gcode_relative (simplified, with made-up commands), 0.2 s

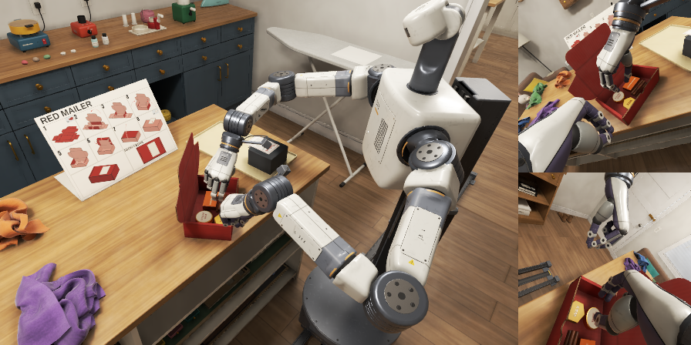R 581 63 946, 14 3 -99, 30 95 7, 26, tips 15 27 125, 24 68 125, 6 68 125, -10 41 66, -22 39 60. L 520 196 965, -6 -12 -99, -88 48 0, 0, tips 15 -41 124, 23 -50 125, 6 -50 125, -10 -41 60, -21 -40 55. Base. Camera 512 856 1683, -4 -77 -63, -100 1 5

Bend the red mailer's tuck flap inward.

T1 G91 G1 X3.3 Y-7.4 Z23.3 A0.9 B0.0 C-8.2 S19.6
T1 M100 (thumb) 0.1 5.5 -2.0
T1 M100 (index) 0.0 -1.5 -1.0
T1 M100 (middle) 0.0 -0.7 -1.0
T1 M100 (little) -0.2 0.0 -1.1
